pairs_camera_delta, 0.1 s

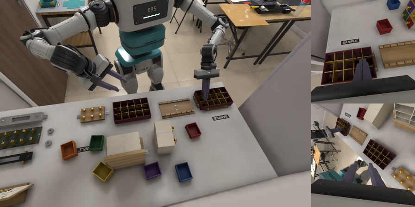R -160 -85 677, 42 18 89, -68 71 18, 44. L 290 -38 889, 7 91 40, -98 14 -15, 1. Base. Camera 744, 5 -56 -83

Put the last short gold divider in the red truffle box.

R: position x=+0 y=+0 z=+0 rotation rx=+0.0 ry=+0.1 rz=+0.0 | L: position x=+0 y=+3 z=+5 rotation rx=+0.1 ry=+0.0 rz=+0.0 grip=-1 | base forward=+0 left=+0 turn_left=+0.0
